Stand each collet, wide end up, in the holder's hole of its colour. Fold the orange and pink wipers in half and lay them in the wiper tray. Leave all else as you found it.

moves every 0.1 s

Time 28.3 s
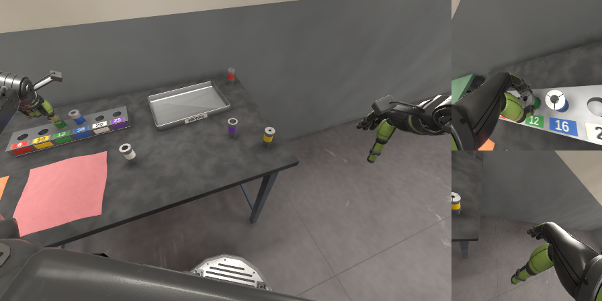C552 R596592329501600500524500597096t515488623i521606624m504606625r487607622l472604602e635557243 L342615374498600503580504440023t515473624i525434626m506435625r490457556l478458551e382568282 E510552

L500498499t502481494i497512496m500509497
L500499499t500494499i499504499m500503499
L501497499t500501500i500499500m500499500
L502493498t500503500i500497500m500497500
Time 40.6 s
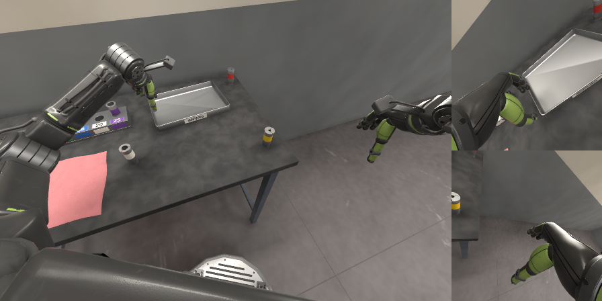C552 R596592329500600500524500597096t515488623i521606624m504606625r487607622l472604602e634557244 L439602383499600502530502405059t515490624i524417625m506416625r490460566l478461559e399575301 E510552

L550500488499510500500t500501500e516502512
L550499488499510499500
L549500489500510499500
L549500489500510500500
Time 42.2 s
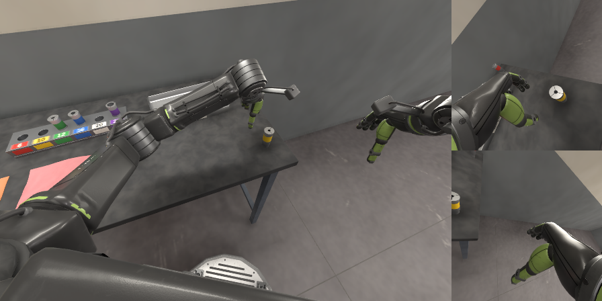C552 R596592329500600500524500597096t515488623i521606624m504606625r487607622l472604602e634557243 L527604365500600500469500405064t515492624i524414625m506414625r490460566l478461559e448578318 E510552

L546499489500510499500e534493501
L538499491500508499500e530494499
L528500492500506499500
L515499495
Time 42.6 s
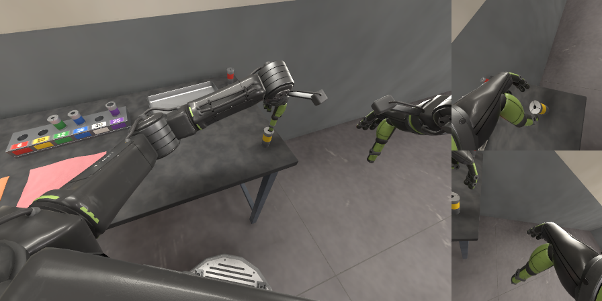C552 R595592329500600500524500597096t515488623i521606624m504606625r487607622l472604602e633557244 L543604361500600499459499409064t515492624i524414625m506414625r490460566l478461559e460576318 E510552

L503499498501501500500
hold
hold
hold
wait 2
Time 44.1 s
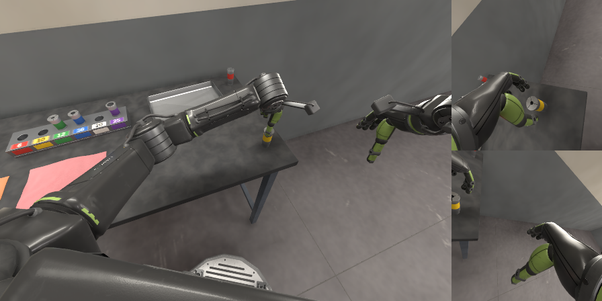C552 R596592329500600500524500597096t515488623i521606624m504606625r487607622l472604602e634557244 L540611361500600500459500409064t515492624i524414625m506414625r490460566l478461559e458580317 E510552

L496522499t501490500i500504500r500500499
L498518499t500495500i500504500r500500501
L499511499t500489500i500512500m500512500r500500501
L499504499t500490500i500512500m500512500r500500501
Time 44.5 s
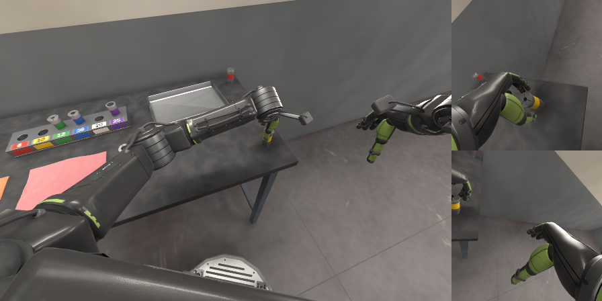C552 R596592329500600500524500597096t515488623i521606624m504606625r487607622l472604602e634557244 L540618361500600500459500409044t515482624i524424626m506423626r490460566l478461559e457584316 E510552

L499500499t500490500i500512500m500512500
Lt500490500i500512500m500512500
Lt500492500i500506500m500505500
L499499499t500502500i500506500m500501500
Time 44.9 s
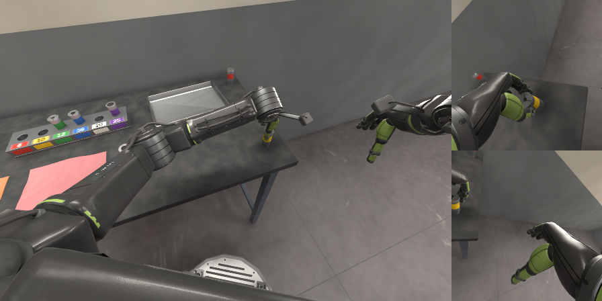C552 R596592329500600500524500597096t515488623i521606624m504606625r487607622l472604602e634557244 L540618361500600500459500409026t515475625i524434626m506433626r490460567l478461559e457584316 E510552

L499497499t501487496i499507498m500507497r500500498l501500499
L499486499t503473490i498513495m499514494r500500497l501500497
L499471499t503472490
L499455499t503472490i497513495m499514494r500500497
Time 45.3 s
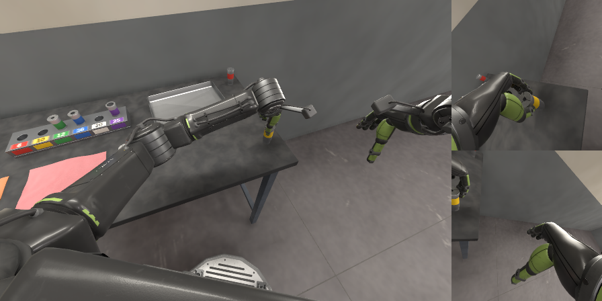C552 R595592329500600500524500597096t515488623i521606624m504606625r487607622l472604602e634557243 L540610361500600500459500409023t516472624i524435625m505434625r490460564l479461557e457582316 E510552

L497448499t503469487i497516494m500517492r500500497l501499498e504474509
L488453504500499500500t504465485i497518493m500519491l501499498e497474509
L476465510500497500500t503466485m500518491r500500497l500499498e488481507
L464480517500495499500t503467486i497517494m500518492r500500497l500500498e480491505
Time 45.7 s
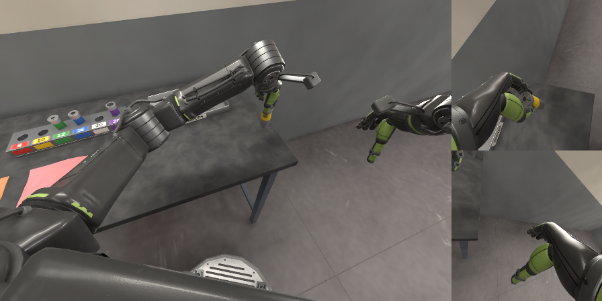C552 R595592329500600500524500597096t515488623i521606624m504606625r487607622l472604602e633557244 L533593364500600500461500408022t516472624i524435625m506434625r490460560l479460554e455572320 E510552

L455492521500493500500t503469487i497516494m500517492l500500498e472498502
L452497523500493500500t503471488i497515495m500516493r500499497l500500498e470501500
L453497523500494500500t502472489m499515493l500499498e471500499
L453497522500493500500t502473490i497514496e472499498
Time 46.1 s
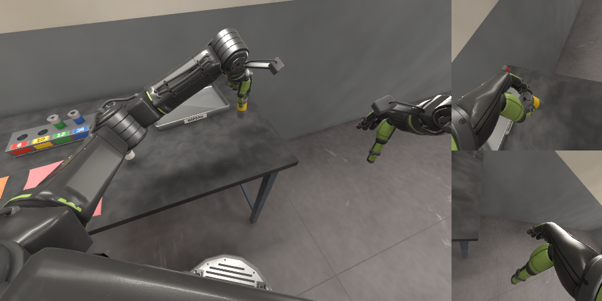C552 R596592329500600500524500597096t515488623i521606624m504606625r487607622l472604602e634557243 L512592375500600500471500404023t515472624i524435625m505434625r490459557l479459552e442572320 E510552

L452497522500493500500m500514494r500499499e473498497
L452497523500493500500t502474491i498514496l500499499e474498496
L452497523500493500500t502475491r499499499e477498496
L452497523500493500500e479497496
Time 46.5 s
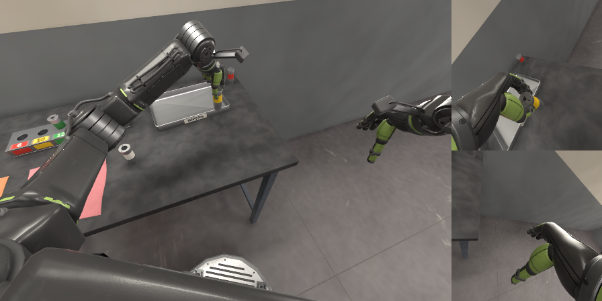C552 R596592329500600500524500597096t515488623i521606624m504606625r487607622l472604602e634557243 L492592385500600500482500402023t515473624i524435625m506434625r490458556l478458551e430571318 E510552

L452497522500493500500t502476492i498512496m500513495r499499499e480495496
L453496522500493500500
L453496522500494500500
L453497523501494500500r500499500
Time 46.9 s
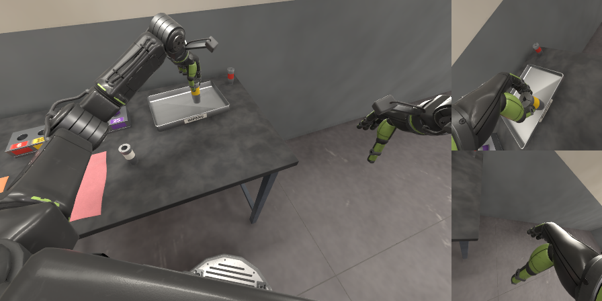C552 R596592329500600500524500597096t515488623i521606624m504606625r487607622l472604602e634557243 L471591395501600499492500400023t515473624i524436625m506434625r490457556l478458551e422569316 E510552

L452497523501493500500
L452498522500493500500
L455497521500493500500
L462497518501494500500t502475491m500514494
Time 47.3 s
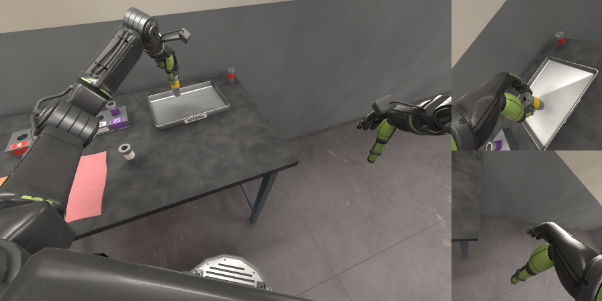C552 R596592329500600500524500597096t515488623i521606624m504606625r487607622l472604602e634557243 L451591405501600499502499400023t515473624i524436625m506434625r490457556l478458551e419566315 E510552

L471497513501496501500
L485497506
L496497501t502474491i497513496
hold
hold
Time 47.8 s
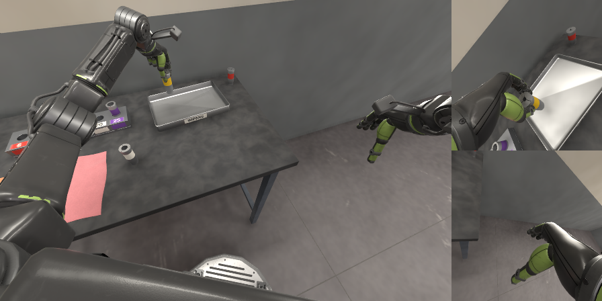C552 R596592329500600500524500597096t515488623i521606624m504606625r487607622l472604602e634557243 L445591408500600500505500400023t515473624i524435625m506434625r490457556l478458551e419565316 E510552

hold
hold
L501497498
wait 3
B501500503
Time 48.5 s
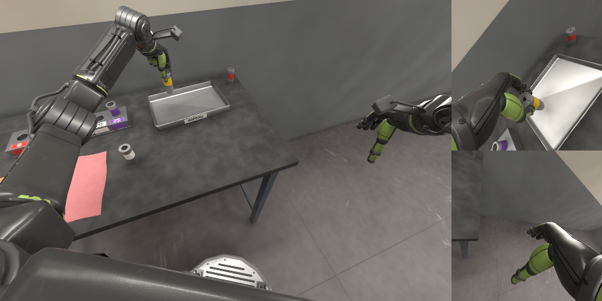C552 R596592329500600500524500597096t515488623i521606624m504606625r487607622l472604602e634557243 L445591408500600500505500400023t515473624i524435625m506434625r490457556l478458551e419565316 E510552

B505501511
B509502523
B514502535
B519503546
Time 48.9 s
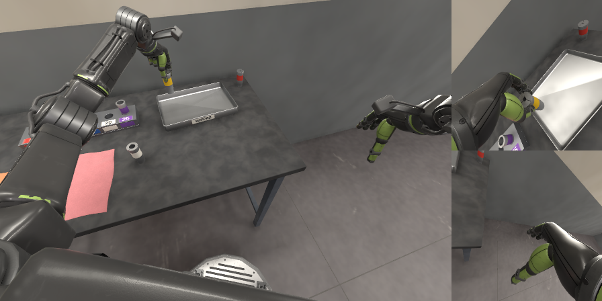C552 R596592330500600500524500597096t515488623i521606624m504606625r487607622l472604602e634557244 L445591409500600500505500400023t515473624i524435625m506434625r490457556l478458551e419565317 E510552

L498499500500500499500 B523505556
B525506564
B527506569
B529506573
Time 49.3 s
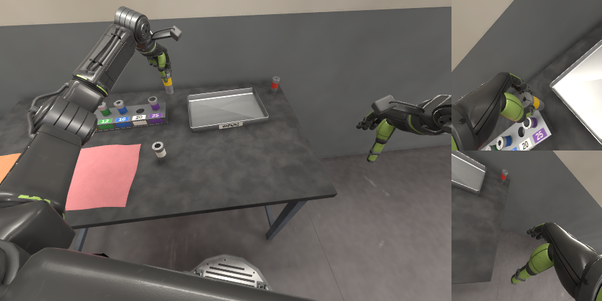C552 R596592329500600500524500597096t515488623i521606624m504606625r487607622l472604602e634557243 L445591408500600500505500400023t515473624i524435625m506434625r490457556l478458551e418565316 E510552

B530507575
B530507575
B529507573
B527506568
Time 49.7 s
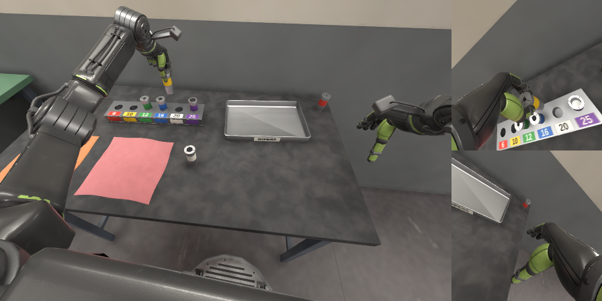C553 R596592329500600500524500597096t515488623i521606624m504606625r487607622l472604602e634557243 L445591408500600500505500400023t515473624i524435625m506434625r490457556l478458551e418565315 E510552

B525505562
L500497497 B522504554
B518504545
B513503534
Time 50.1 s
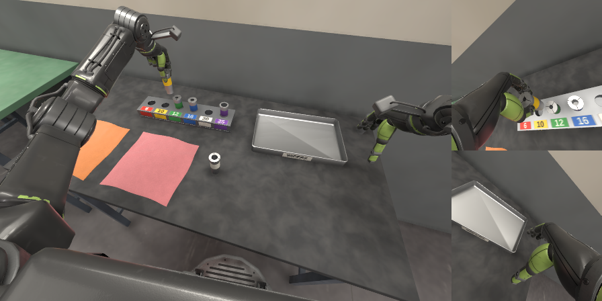C553 R596592329500600500524500597096t515488623i521606624m504606625r487607622l472604602e634557242 L445591408501600500505500400023t515473624i524436625m506434625r490457556l478458551e418565315 E510552

B509502522
B504500510
hold
hold
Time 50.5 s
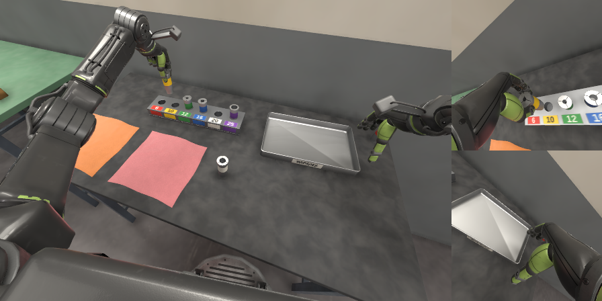C553 R596592329501600500524500597096t515488623i521606624m504606625r487607622l472604602e635557242 L445591408501600500505500400023t515473624i524436625m506434625r490457556l478458551e418565315 E510552

hold
hold
hold
hold
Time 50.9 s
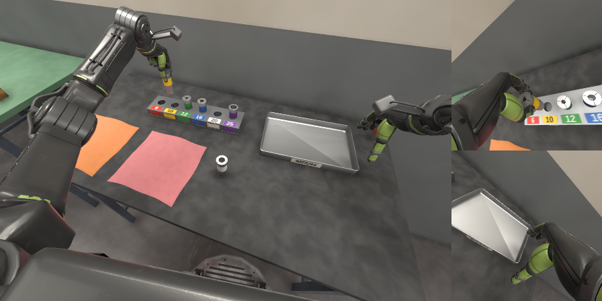C552 R596592329500600500524500597096t515488623i521606624m504606625r487607622l472604602e634557243 L445591408500600500505500400023t515473624i524436625m506434625r490457556l478458551e419565316 E510552

hold
hold
hold
L497505499500499500500
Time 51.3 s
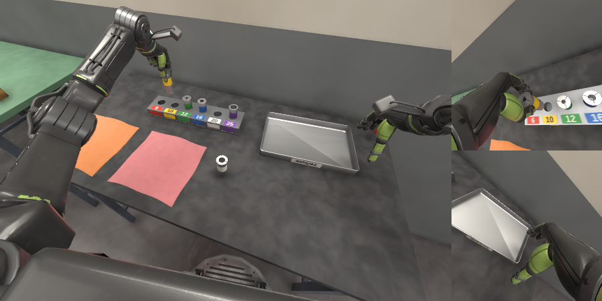C552 R596592329500600500524500597096t515488623i521606624m504606625r487607622l472604602e634557243 L445591408500600500505500400023t515473624i524436625m506434625r490457556l478458551e418565316 E510552

L495513499
L496521499500499501500
L498524499
L500522499
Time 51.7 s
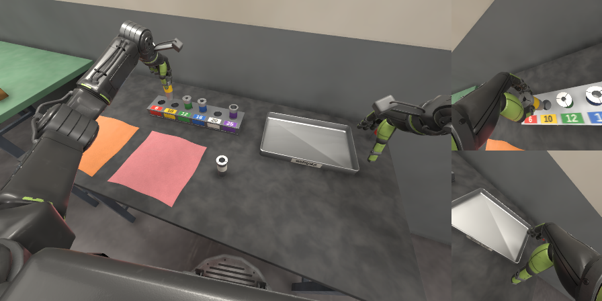C552 R596592329500600500524500597096t515488623i521606624m504606625r487607622l472604602e634557243 L444600408500600500506500400023t515473624i524436625m506434625r490457556l478458551e418569314 E510552

L500516499
L500508498t504474491i498513495
hold
hold
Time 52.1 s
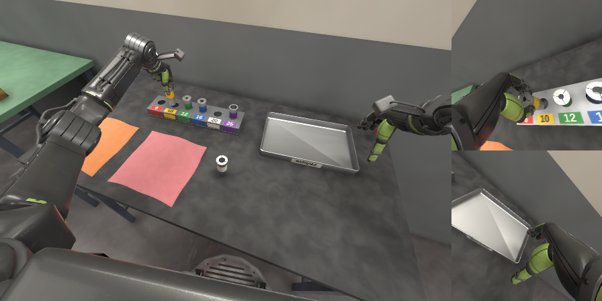C552 R596592329500600500524500597096t515488623i521606624m504606625r487607622l472604602e634557243 L444605408500600500506500400023t516473624i524436625m506434625r490457556l478458551e418572314 E510552

hold
Lt503472490i497514495m499515493
L501500500501500500500t503471489i497515495
L505503501503500500500
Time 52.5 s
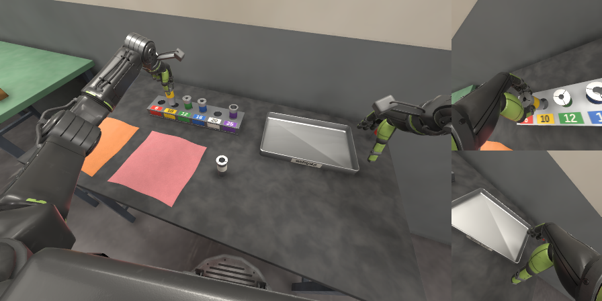C552 R596592329500600500524500597096t515488623i521606624m504606625r487607622l472604602e634557243 L444605409500600501506501400023t516473624i524436625m506434625r490457556l478458551e418572314 E510552

L506509501503500500500m500515493
L503514500
L500516499
L499516499
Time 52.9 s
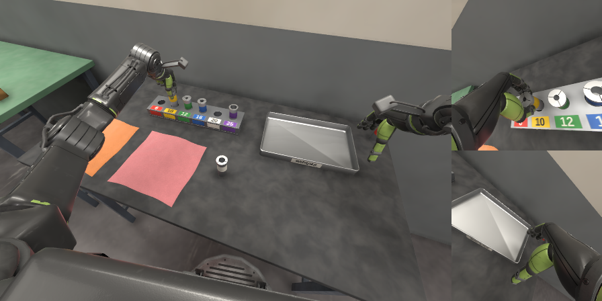C552 R596592329500600500524500597096t515488623i521606624m504606625r487607622l472604602e634557243 L445612409500600503506503400023t516473624i524436625m506434625r490457556l478458551e418575313 E510552

L499512498
hold
hold
hold
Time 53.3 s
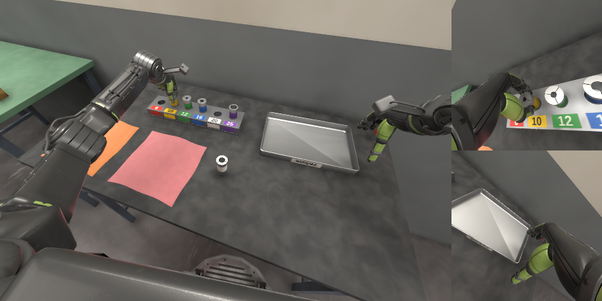C552 R596592329500600500524500597096t515488623i521606624m504606625r487607622l472604602e634557243 L445615409500600503506503400023t516473624i524436625m506434625r490457556l478458551e418577312 E510552

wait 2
L500499499t501485496i499508498m500508497
L500500499t499500500i500501500m500501500
L500499499t500502500i500498500m500498500
L499495499t500504500i500496500m500496500
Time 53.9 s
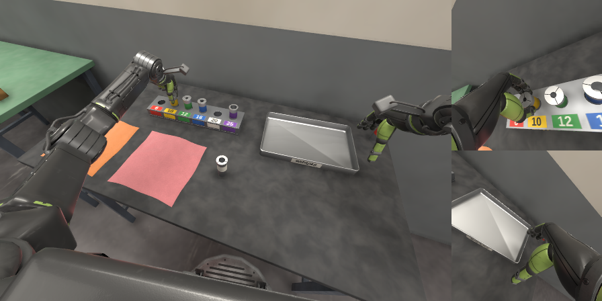C552 R596592329500600500524500597096t515488623i521606624m504606625r487607622l472604602e634557243 L445616409500600503506503400026t516475624i525435625m506433625r490457556l478458551e419577312 E510552

L499485499t500509500i500489500m500490500r500501502l500501501
L500474497t500502500i499497500m500497500r500500503
L504467491500503500500t500511500i499488500m500488500r500502506l501502505
L509468483500506500500i499491500r500501504l501501503
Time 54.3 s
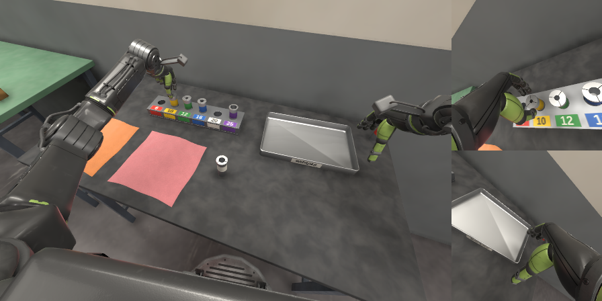C552 R596592329500600500524500597096t515488623i521606624m504606625r487607622l472604602e634557243 L446606408500600503504503400040t516481624i524427625m506426626r490458559l478459552e417574313 E510552

L517481472500511500500r500500504l501502504e484499493
L523494463499515500500t499503500r500500502l500501504e480505488
L526501458499517500500r500500502e482508487
L527502458499517500500t500502500i500497500m500498500r500500502
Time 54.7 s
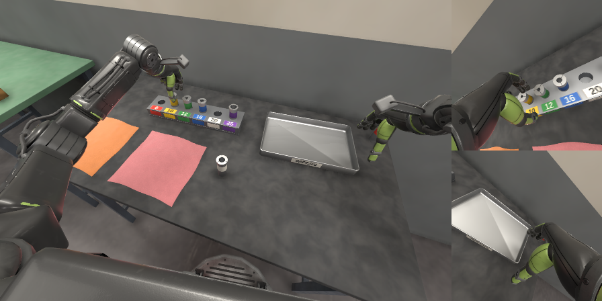C552 R596592329500600500524500597096t515488623i521606624m504606625r487607622l472604602e634557243 L456601393500600503484503401056t515489624i524418625m506417625r490458563l478461558e409575308 E510552

L527502458499517500500t500502500r500500502l501500502
L527502458499518500500
L527502458499518500500r500501501
L527502458499517500500
